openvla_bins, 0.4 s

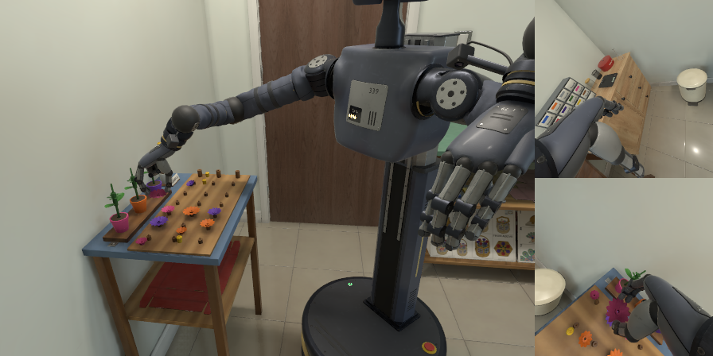R -314 31 970, 3 90 43, -100 5 -3, 40, tips 15 20 124, 24 73 126, 6 76 126, -10 42 56, -22 42 51. L 235 44 415, 5 90 43, 85 -26 46, 96, tips 15 12 123, 21 -106 124, 4 -106 125, -13 -107 122, -28 -104 102. Base. Camera 588, -5 -90 -43

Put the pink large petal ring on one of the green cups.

63 91 143 128 128 127 66 128 128 128 128 128 128 128 128 128 128 128 128 128 128 128 128 128 128 128 128 128 255 128 128 128 128 128 128 128 128 128 128 128 128 128 128 128 128 128 128
